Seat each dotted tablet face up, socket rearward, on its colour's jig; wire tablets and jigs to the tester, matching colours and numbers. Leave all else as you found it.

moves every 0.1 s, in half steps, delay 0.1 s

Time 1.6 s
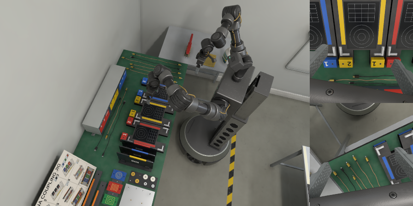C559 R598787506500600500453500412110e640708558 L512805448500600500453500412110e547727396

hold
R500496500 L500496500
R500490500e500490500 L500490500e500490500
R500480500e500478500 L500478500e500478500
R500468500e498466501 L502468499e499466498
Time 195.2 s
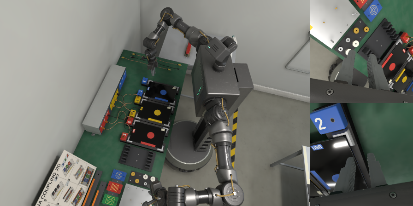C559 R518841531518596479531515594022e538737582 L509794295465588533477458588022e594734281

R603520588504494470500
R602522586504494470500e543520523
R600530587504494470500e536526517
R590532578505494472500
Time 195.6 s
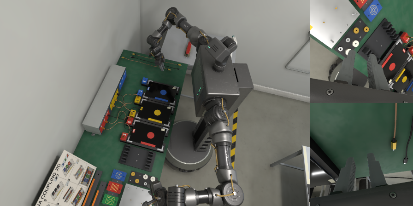C559 R538845549538591482530507595022e548740588 L509794295465588533477458588022e594734281

R569532561504494479500
R545526541502496486500
R522516521
R507506506501500497500
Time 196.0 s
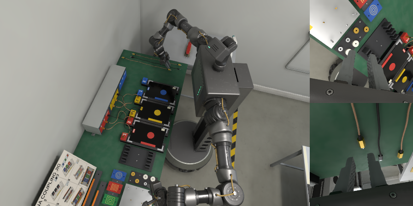C559 R551851561551585485528501596022e551745589 L509794295465588533477458588022e594734281

hold
R499498498
R499500498
R500516500
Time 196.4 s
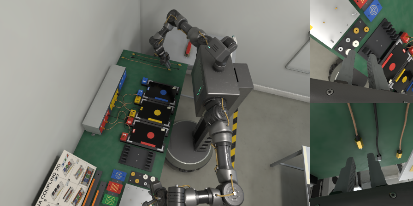C559 R552851561551585485528500596022e551745589 L509794295465588533477458588022e594734281

R502538499e494530492
R502548499e493536490
R502546499
R500530500
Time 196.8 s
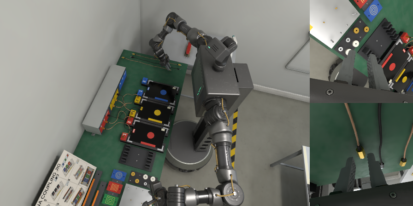C559 R552859561551585485528500596022e550750588 L509794295465588533477458588022e594734281

hold
hold
R501500502500502500478
hold
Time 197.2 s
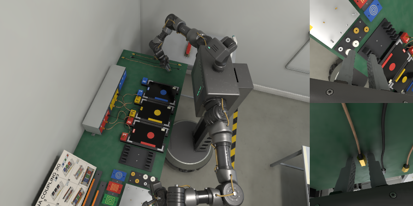C559 R552861561551585485528500596022e549752587 L509794295465588533477458588022e594734281

hold
hold
hold
hold
R491476500501498502500
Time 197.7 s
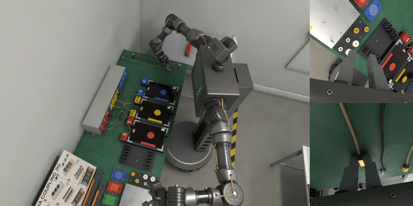C559 R552861561551585485529500596012e549752587 L509794295465588533477458588022e594734281

R479452503499498503500
R452428506496498506500
R429418508491496509500
R410414505486492513500
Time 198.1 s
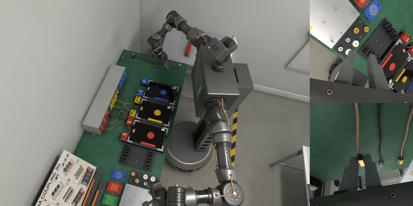C559 R545851562548586484527503596012e550747589 L509794295465588533477458588022e594734281

R404416501484490518500
R396420492479486527500
R393424482472482536500
R393434471469478544500e512466508
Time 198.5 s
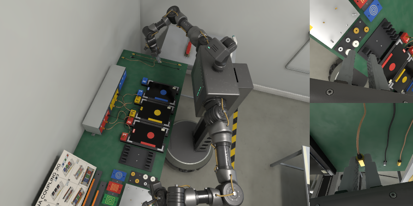C559 R525834561536590476517519597012e550739589 L509794295465588533477458588022e594734281

R398444462469476549500
R405458453471476552500
R412468445472476556500
R420480439478476558500
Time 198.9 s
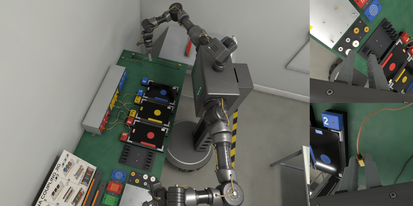C559 R505823552510591460491541591012e552734591 L509794295465588533477458588022e594734281

R429488433481476561500
R438498425484478562500
R445506415486480563500
R453516405489480564500
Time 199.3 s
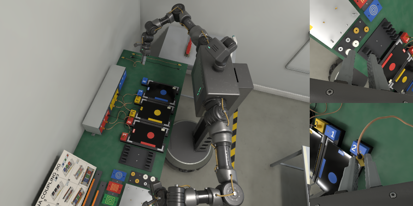C559 R491821538481583448458541581012e558736593 L509794295465588533477458588022e594734281

R460524395494482564500e496536495
R473532390496486561500
R485540384498490555500
R502548381499492547500
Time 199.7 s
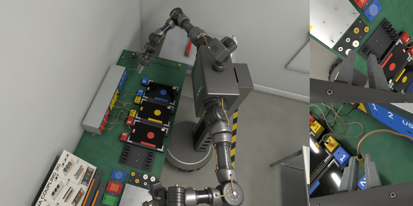C559 R483826517455567441434520573012e556744592 L509794295465588533477458588022e594735281

R511554383499496538500
R521556390501498528500
R524556397502498519500
R521552425500500511500
